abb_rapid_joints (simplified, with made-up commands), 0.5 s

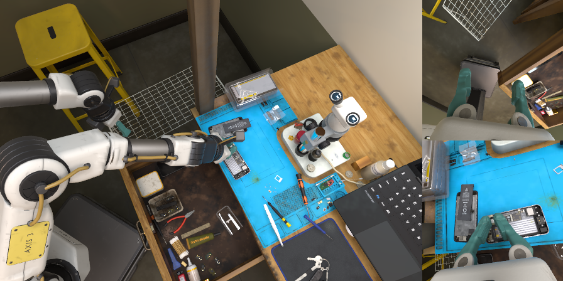R joints -15 46 -39 101 -100 -11 -51, 580 -355 34, 56 -32 -77, -50 -87 0, 5. L joints -29 33 0 92 0 55 29, 458 -42 68, 0 0 -100, 0 -100 0, 72. Torso joints 457. Camera 311 -432 799, 31 16 -94, 50 -87 1
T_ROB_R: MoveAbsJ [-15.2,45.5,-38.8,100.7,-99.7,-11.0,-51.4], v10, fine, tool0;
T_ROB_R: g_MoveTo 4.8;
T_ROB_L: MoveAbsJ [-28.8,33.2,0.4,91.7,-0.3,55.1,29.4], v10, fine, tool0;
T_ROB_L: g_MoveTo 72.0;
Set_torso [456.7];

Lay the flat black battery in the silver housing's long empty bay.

T_ROB_R: MoveAbsJ [-15.0,52.9,-42.3,92.1,-103.8,-15.6,-42.7], v80, fine, tool0;
T_ROB_R: g_MoveTo 2.3;
T_ROB_L: MoveAbsJ [-28.8,33.1,0.4,91.7,-0.3,55.1,29.4], v10, fine, tool0;
